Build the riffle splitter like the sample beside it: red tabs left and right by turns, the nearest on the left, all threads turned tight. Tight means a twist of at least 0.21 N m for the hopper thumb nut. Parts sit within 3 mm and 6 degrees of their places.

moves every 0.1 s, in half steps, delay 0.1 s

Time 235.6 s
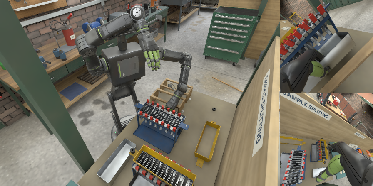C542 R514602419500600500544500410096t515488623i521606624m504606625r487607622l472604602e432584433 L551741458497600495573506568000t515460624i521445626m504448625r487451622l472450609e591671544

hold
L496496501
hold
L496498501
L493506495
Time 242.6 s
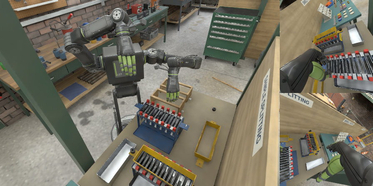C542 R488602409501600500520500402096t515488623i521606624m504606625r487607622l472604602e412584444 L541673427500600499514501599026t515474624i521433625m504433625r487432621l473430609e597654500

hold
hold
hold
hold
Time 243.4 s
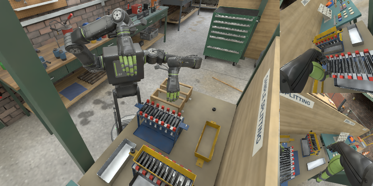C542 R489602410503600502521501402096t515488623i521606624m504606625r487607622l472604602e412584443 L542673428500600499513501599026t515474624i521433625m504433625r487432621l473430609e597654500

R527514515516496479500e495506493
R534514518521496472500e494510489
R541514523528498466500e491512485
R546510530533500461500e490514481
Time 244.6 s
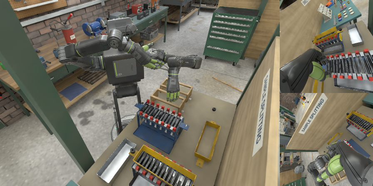C542 R521594428577517562539564434096t515488623i521606624m504606625r487607622l472604602e404595433 L542673428500600499513501599026t515474624i521433625m504433625r487432621l473430609e597654500

R504434455603530450500e477538476
R491442429607532453500e477538476
R478458404611534454500e477540478
R466480384614536458500e476540480
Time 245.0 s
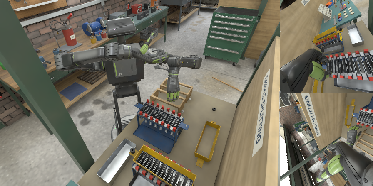C542 R523578414581447527558580483096t515488623i521606624m504606625r487607622l472604602e399602428 L542673428500600499513501599026t515474624i521433625m504433625r487432621l473430609e597654500

R455510370617538460500e478540482
R446540364617540462500
R436574366618542466500
R428602377616544468500
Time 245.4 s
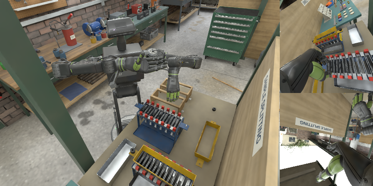C542 R512583381558437448581553526096t515488623i521606624m504606625r487607622l472604602e394611424 L542673428500600499513501599026t515474624i521433625m504433625r487432621l473430609e597654500

R423628393612546471500
R419646416607548476500
R416658443600548479500e479530496
R415660469595550484500
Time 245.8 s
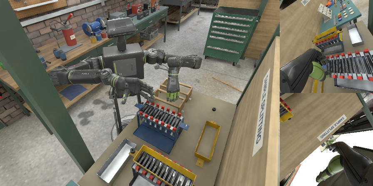C542 R494616358522496402597511521096t515488623i521606624m504606625r487607622l472604602e389620421 L542673428500600499513501599026t515474624i521433625m504433625r487432621l473430609e597654500

R412650488587550488500
R410630497576552494500
R409612505565550498500
R416596518557546501500
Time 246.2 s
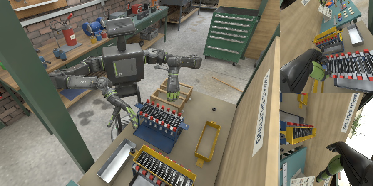C542 R473650355487554417599500485096t515488623i521606624m504606625r487607622l472604602e384626421 L542673428500600499513501599026t515474624i521433625m504433625r487432621l473430609e597654500

R426584528553544502500
R435570535545538504500
R444558535540532505500
R451544534533528504500
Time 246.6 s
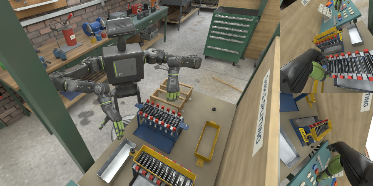C542 R457669363465580451590513458096t515488623i521606624m504606625r487607622l472604602e381629422 L542673428500600499513501599026t515474624i521433625m504433625r487432621l473430609e597654500

R461532530525522503500
R472524526519516505500 L498498502
R481516518513510504500
R490506510506506501500
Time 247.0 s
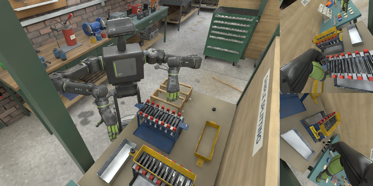C542 R449677369457586472582524448096t515488623i521606624m504606625r487607622l472604602e379630422 L542673428500600499513501599026t515474624i521433625m504433625r487432621l473430609e597654500

hold
hold
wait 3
R496496503
hold
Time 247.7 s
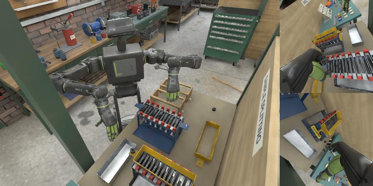C542 R448677370456586474581525447096t515488623i521606624m504606625r487607622l472604602e379631422 L542673428500600499513501599026t515474624i521433625m504433625r487432621l473430609e597654500

hold
R498524502t500502501i500498501m500498500r500498500l500498501
R498552502t500512501i500488501m500488500r500488500l500491505
R496578501500500502500t500511501
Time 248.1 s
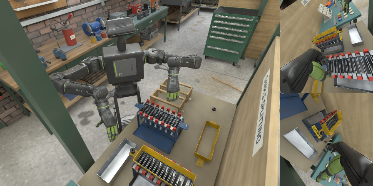C542 R448681370456586474581525447096t515489623i521604625m504605625r488605622l472603603e379632422 L542673428500600499513501599026t515474624i521433625m504433625r487432621l473430609e597654500

R496596501t500513500i500488500m500488500r500489500
R496608503t500512500i500489500m500488500r500488500l501489503
R496614503t500513500i500488500m500488500r500488500l501489502e503548495
R496614503t500514500i500488500m500488500r500488500l500488501
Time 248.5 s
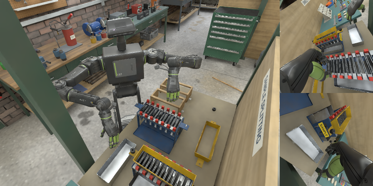C542 R448703370455586474581526447067t515506624i521588626m504589625r488589622l473590609e379641421 L542673428500600499513501599026t515474624i521433625m504433625r487432621l473430609e597654500

R496610503t500512500i500489500m500488500r500488500l500491499
R498598502t499500500i500499500m500499500r500494500
R498586500t501510498i500494499m500497499r500494500l500495500
R498562500t500502500i500496500m500495500r500496500l500496500
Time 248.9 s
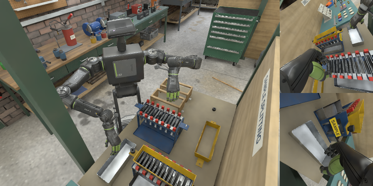C542 R447727370455586474581526447047t515516624i521578626m504579625r488577622l473579609e381653420 L542673428500600499513501599026t515474624i521433625m504433625r487432621l473430609e597655500

R498542502t500503500m500495500
R498524502t500501501m500496500e510508498
R498512502t501513498i500493499m500498499
Rt502529492i500485496m500493498
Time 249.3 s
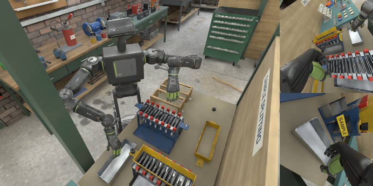C542 R447735370455585474581526447038t515520624i521573626m504574625r488573622l473575609e383658420 L542673428500600499513501599026t515474624i521433625m504433625r487432621l473430609e597654500

Rt500506499i500496499m500498500
Rt499490502i500506501m500500501
hold
R498500500500502500500
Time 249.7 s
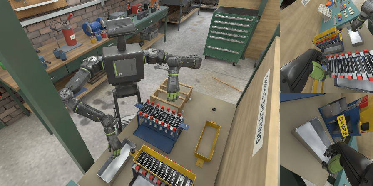C542 R447736370455586474581526447026t515528623i521569625m504571625r488573622l473575609e383658420 L542673428500600499513501599026t515474624i521433625m504433625r487432621l473430609e597654500

R498520500m500501500
R500540500
R500554500t500499500
R500556500
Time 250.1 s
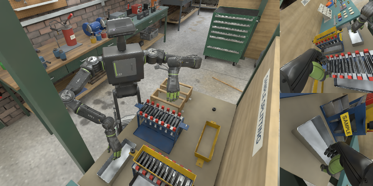C542 R447742370455586475580526446035t515522624i521572625m504572625r488573622l473575609e384661420 L542673428500600499513501599026t515474624i521433625m504433625r487432621l473430609e597654500

R498546502
R498532502
R498518502
R498508502
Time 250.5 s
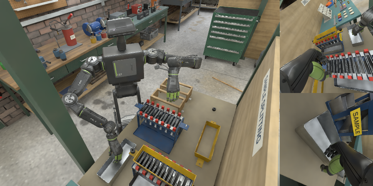C542 R447752370455585474580526447036t515521624i521572625m504572625r488573622l473575609e387667420 L542673428500600499513501599026t515474624i521433625m504433625r487432621l473430609e597654500

R498502500
hold
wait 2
Rt500505500i500495500m500495500r500495500l500495500
hold
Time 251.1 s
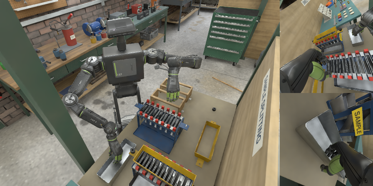C542 R447753370455586474580526447036t515521624i521572625m504572625r488573622l473575609e387668420 L542673428500600499513501599026t515474624i521433625m504433625r487432621l473430609e597654500

Ri500495500m500495500r500495500l500495500
Rt500504500i500495500m500495500r500495500l500495500
Rt500504500i500495500m500495500r500495500l500495500
Rt500504500i500495500m500495500r500495500l500495500
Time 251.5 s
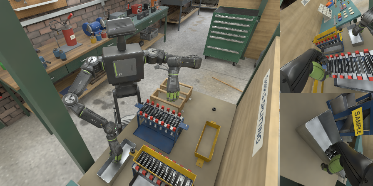C542 R447753370455586474580526447025t515527624i521567625m504567625r488567622l473569609e387668420 L542673428500600499513501599026t515474624i521433625m504433625r487432621l473430609e597654500

Rt500504500i500495500m500495500r500494500l500496500
Rt500504500i500495500m500495500r500495500l500496500
Rt500504500i500495500m500495500r500494500l500496500
Rt500504500i500495500m500495500r500494500l500496500
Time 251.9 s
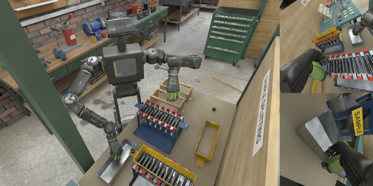C542 R447753370455586474580526447014t515531624i521560625m504560625r488560622l472564609e387668420 L542673428500600499513501599026t515474624i521433625m504433625r487432621l473430609e597654500

Rt500504500i500495500m500495500r500494500l500496500
Rt500504500i500495500m500495500r500494500l500496500
Rt500504500i500494500m500495500l500496500
Rt500501500i500498500m500499500r500495500l500494500
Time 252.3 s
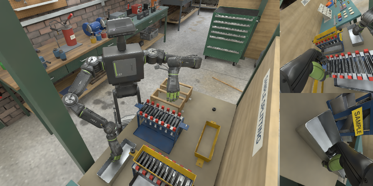C542 R447753370455585474580526447004t515536624i521555626m504554625r488553622l472559609e387668420 L542673428500600499513501599026t515474624i521433625m504433625r487432621l473430609e597654500

Rt500507498i500496498m500500499l500493500
Rt501513495i499493496m500499498
Rt502518493i499493496m500497498
hold
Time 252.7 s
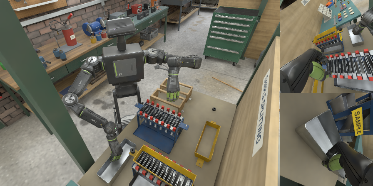C542 R447753370455586474580526447001t515537625i521552626m504552624r488549622l472551609e387668420 L542673428500600499513501599026t515474624i521433625m504433625r487432621l473430609e597654500

Rt501517494i499489496m500495499r501497498l500498500
R498494502497498496500t501516495r501496498
R498486502495496493500i500488496
R496478503492492487500t501516494r500498499
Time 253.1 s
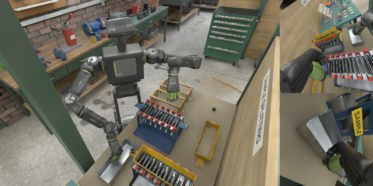C542 R447752370456586473581525447000t515539624i520553626m504551625r488549622l472549609e386668421 L542673428500600499513501599026t515474624i521433625m504433625r487432621l473430609e597654500

R495472505488490482500
R495468505486488480500
R495462505485484476500e450492524
R495452505488488480500e455484521
